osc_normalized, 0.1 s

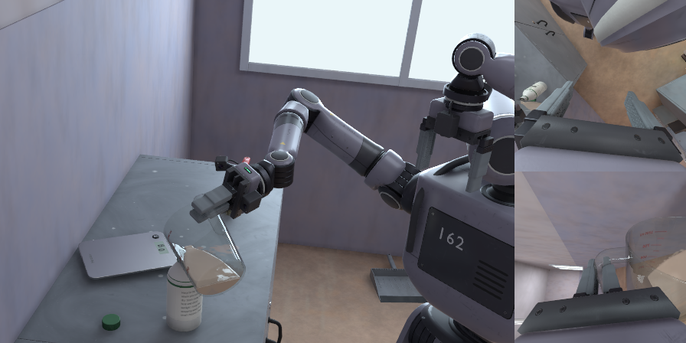R 594 -298 334, 99 9 -12, -9 -33 -94, 14. L 279 -9 453, 0 0 -100, 0 100 0, 94. Camera 1205 535 894, -60 -68 -42, -77 64 8

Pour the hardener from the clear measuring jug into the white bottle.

[0.001, -0.004, 0.001, 0.010, -0.001, 0.000, 1.00, 0.000, 0.000, 0.000, 0.000, 0.000, 0.000, -1.00]
